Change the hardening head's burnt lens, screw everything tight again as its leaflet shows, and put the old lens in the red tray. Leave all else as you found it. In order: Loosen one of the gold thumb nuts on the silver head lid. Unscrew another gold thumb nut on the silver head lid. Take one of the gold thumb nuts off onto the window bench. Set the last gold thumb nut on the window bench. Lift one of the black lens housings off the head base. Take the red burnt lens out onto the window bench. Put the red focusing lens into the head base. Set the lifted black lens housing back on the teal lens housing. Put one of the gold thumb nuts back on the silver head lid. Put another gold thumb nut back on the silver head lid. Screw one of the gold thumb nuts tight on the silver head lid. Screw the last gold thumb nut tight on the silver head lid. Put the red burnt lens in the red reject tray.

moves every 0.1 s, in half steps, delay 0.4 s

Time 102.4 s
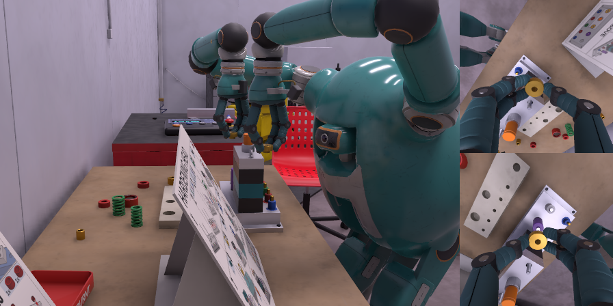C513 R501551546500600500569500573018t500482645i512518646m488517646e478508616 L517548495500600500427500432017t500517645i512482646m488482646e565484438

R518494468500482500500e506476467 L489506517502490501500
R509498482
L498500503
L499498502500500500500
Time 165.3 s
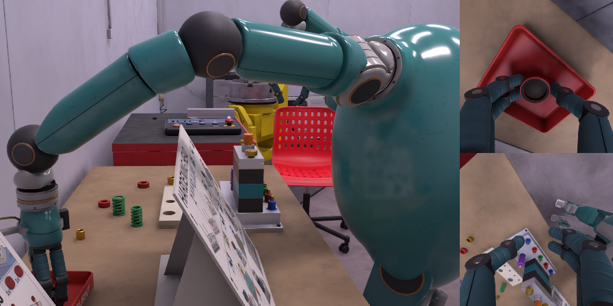C513 R540534585500600500591500459034t500474645i512525647m488525647e594501631 L427594418500600499444501583036t500527645i512474646m488473646e491498421

L500502500t500503500i500496500m500497500
L502490501t500504500i500495500m500495500
L502476501t500507500i500492500m500492500
L502454501t500505500m500495500
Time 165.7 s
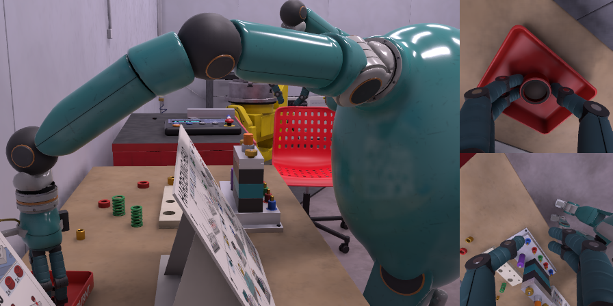C513 R540535585500600500591500459034t500474645i512525647m488525647e594501631 L427595418500600500445500583038t500528645i512473646m488472647e491498422

L502438507i500496500
L508428516
L514428527t500501500
L522428540
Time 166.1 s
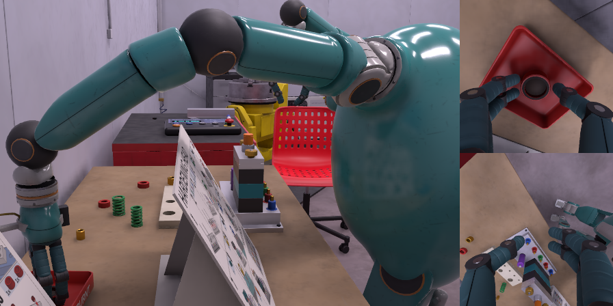C513 R540534585500600500591500459034t500474645i512525647m488525647e594501631 L427591418501600500445501583049t500534645i512467646m488466646e491497421

L526432551
L526440551
L525448546
L519464533
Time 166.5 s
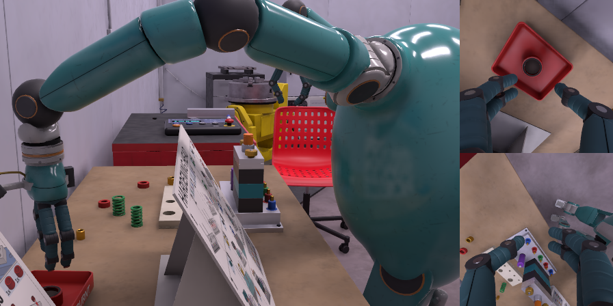C513 R540534585500600500591500459034t500474645i512525647m488525647e594501631 L430576423500600500445500583053t500535645i512465646m488465646e496488418

L511476522
L505490509500500500500
hold
L498500499
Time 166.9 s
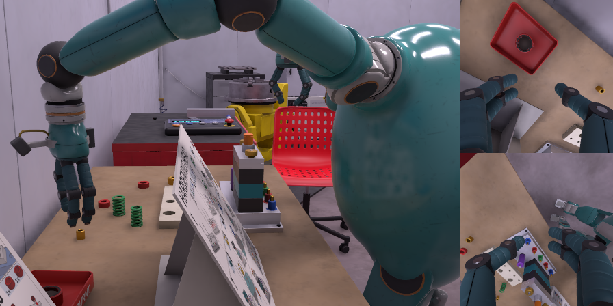C513 R540534585500600500591500459034t500474645i512525647m488525647e594501631 L435563433500600500444500583053t500536645i512465646m488465646e502481415

hold
hold
hold
hold
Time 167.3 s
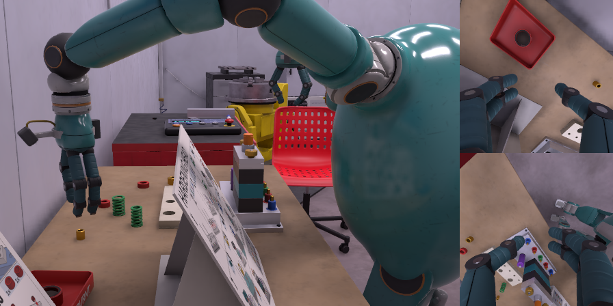C513 R540534585500600500591500459034t500474645i512525647m488525647e594501631 L436561435500600500444500583053t500536645i512465646m488465646e504480414

hold
hold
hold
hold
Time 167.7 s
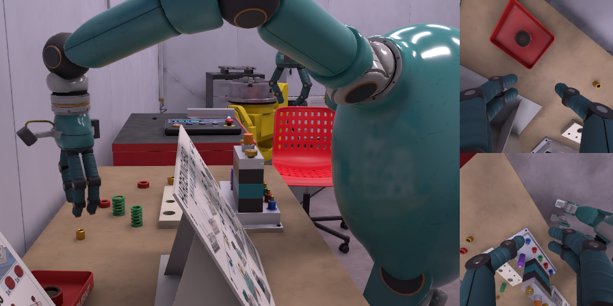C513 R540534585500600500591500459034t500474645i512525647m488525647e594501631 L436561435500600500444500583053t500536645i512465646m488465646e504480414

hold
hold
hold
hold
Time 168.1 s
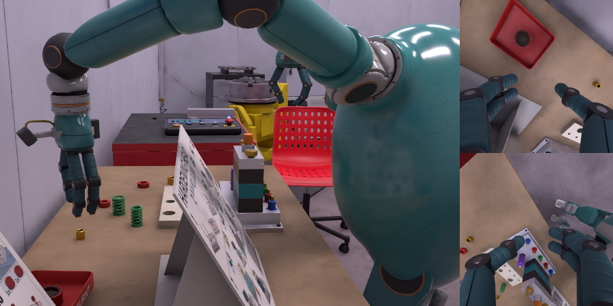C513 R540534585500600500591500459034t500474645i512525647m488525647e594501631 L436561435500600500444500583053t500536645i512465646m488465646e504480414

done
